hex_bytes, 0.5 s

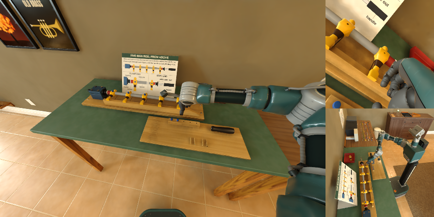R 104 438 436, 1 100 0, 17 0 99, 17, tips 17 25 106, 17 69 108, 6 43 74, -10 40 66, -22 39 59. Base. Head 0 44. Camera 530, 0 70 72, 100 0 0

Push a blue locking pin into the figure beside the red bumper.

8776B1939800800800E378048367F08097C87EE8037FA7EF8008007EE800800800800800800800800
